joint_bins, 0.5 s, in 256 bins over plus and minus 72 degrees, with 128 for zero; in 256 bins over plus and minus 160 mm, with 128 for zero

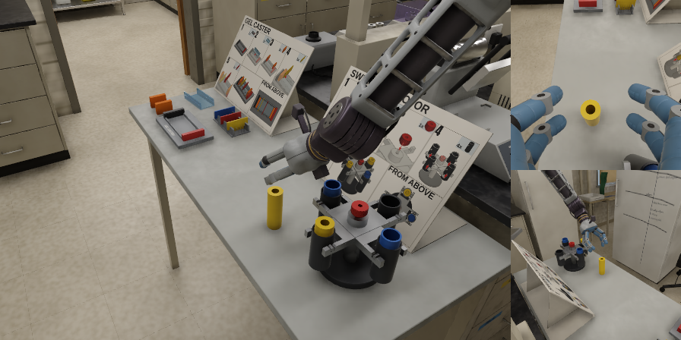R joints -3 42 106 92 -35 41, 852 -107 185, 45 -55 -71, -77 -64 1, 70, tips 18 -43 147, 18 43 147, -18 43 146, -18 -43 146. Torso joints 549. Base. Camera 792 602 680, 14 -80 -58, -99 -17 0

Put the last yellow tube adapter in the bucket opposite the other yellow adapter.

131 136 121 124 129 130 142 128 128 128 128 128 128 128 128 128 128 128 128 128 128 128 128
